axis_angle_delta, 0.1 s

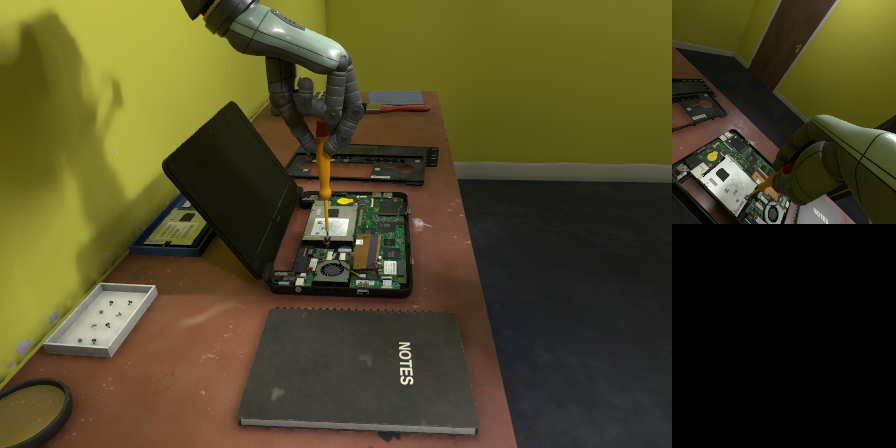R 270 480 164, 0 -9 -100, 18 -98 8, 4, tips 20 45 148, 31 66 150, 8 69 150, -14 52 67. Camera -289 379 359, 86 13 -49, 13 -99 -4

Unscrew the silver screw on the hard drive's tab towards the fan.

position: 0.0 0.0 0.0; rotation: 0.53 0.37 0.77 0.1; gripper: 0.0; thumb: 0.1 1.0 -0.3; index: -0.1 -0.6 -0.2; middle: 0.0 -0.8 -0.4; ring: 0.0 0.0 0.0
